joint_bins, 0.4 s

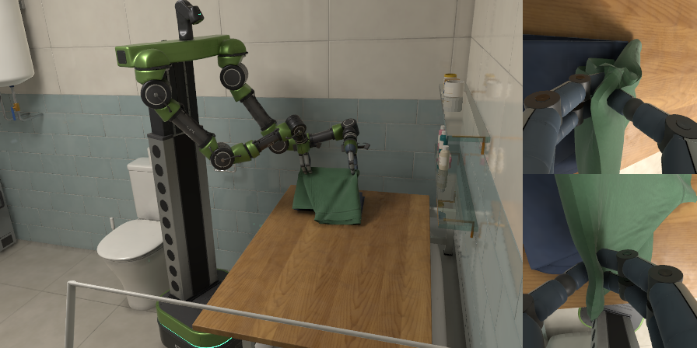R joints -51 33 81 26 -89 117, 452 281 179, 21 -1 -98, 43 -90 10, 4, tips 0 -24 143, 12 -3 145, -12 -3 145. L joints 34 26 80 73 -98 95, 628 379 178, 36 -39 -85, 33 -79 51, 0, tips 0 5 141, 12 -7 147, -12 -11 144. Torso joints 654. Base. Camera 1592 -1284 909, -63 69 -35, 75 66 -5

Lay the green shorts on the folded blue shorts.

123 131 114 124 138 129 0 128 128 128 128 128 128 128 128 128 135 127 115 134 127 111 0 128 128 128 128 128 128 128 128 128 128 128 128 128
